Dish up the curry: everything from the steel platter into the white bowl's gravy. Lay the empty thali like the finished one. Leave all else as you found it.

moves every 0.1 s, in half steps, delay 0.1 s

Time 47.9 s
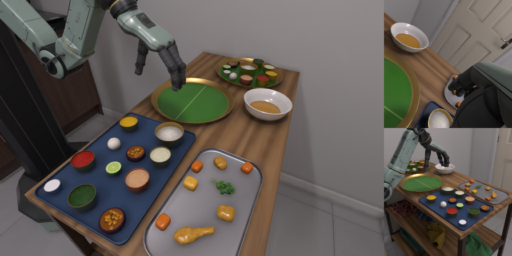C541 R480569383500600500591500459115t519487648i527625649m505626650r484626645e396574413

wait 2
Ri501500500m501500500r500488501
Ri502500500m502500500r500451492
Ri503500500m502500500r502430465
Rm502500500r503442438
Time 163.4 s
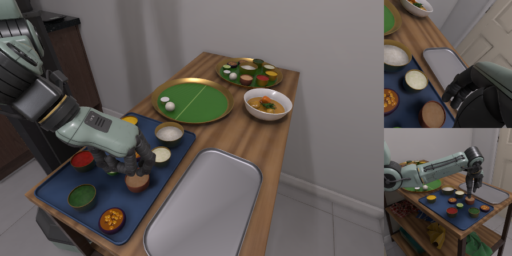C541 R466594321501600501600499502053t520520649i531592650m508592650r487548580e389550386

hold
hold
hold
hold
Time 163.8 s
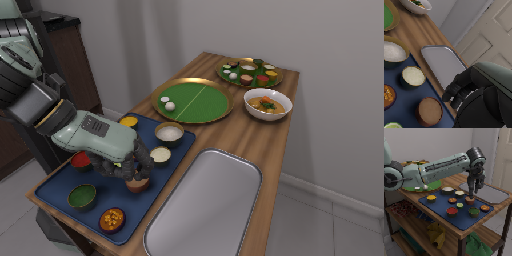C541 R466594319501600500600499502053t520520649i531592650m508592650r487548580e389550385

R507506507t500499500i500501500m500501500
R516512514t500495500i500505500m500505500
R518518516500498500500t500492500i500508500m500508500
R516520514
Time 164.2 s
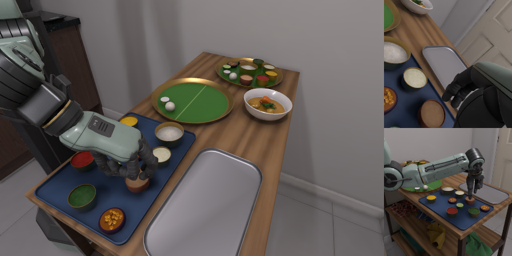C541 R468596321500600500600500502059t519517649i531595650m508595650r487548580e389550385

R514522512
R509524509500500500500
R505530505
R502536502
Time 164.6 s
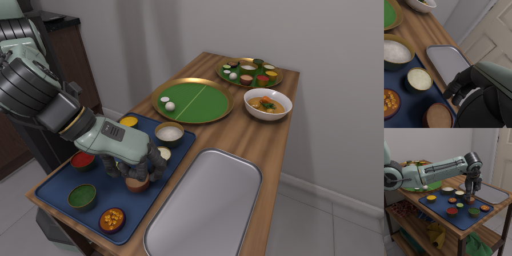C541 R471601324500600500600500503068t519513649i531600650m508600650r487548580e390550386

R500534500
R500526500
R500514500
hold
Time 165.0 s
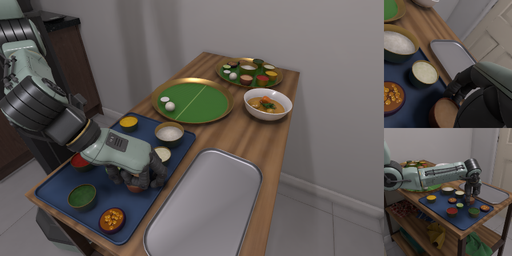C541 R471608324500600500600500503068t519512649i531600650m508600650r487548580e390550387

hold
Rt500503500i500499500m500498500
Rt500507500i500495500m500495500
hold
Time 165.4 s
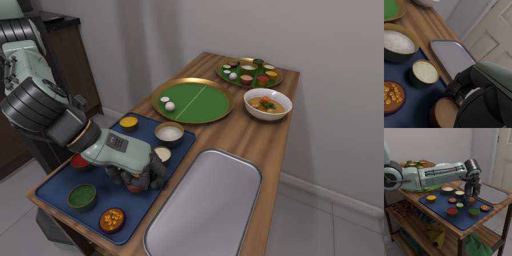C541 R471608324500600500600500503066t519514649i531599650m508599650r487548580e390550387

Ri500495500m500495500
Rt500503500i500495500m500495500
Rt500504500i500495500m500495500
Ri500494500m500495500
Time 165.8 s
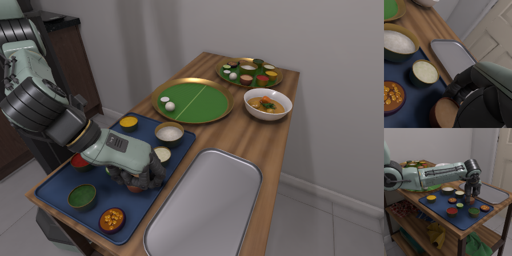C541 R471608324500600500600500503053t520520649i531592650m508592650r487548580e390550387

Rt500499500i500494500m501500500
Rt500503499i499499499m500499499
Rt501508498i499499499m500498499r500500498
Rt501512498i499497499m500496499r500500496
